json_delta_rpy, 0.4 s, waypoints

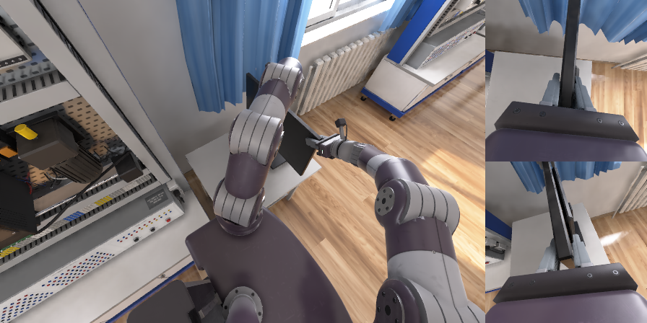R 480 288 396, 11 79 -60, 99 -12 1, 27. L 485 595 397, 4 59 -81, 100 -8 -1, 26. Camera -14 63 1016, 28 42 -86, 83 -56 0

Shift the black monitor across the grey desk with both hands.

{"right": {"position": {"x": -79.2, "y": -21.6, "z": 2.9}, "rotation": {"roll": 0.8, "pitch": 0.8, "yaw": -1.9}, "grip": 0.19}, "left": {"position": {"x": -83.1, "y": -22.5, "z": 13.8}, "rotation": {"roll": 0.0, "pitch": -0.3, "yaw": -1.9}, "grip": 0.00}}
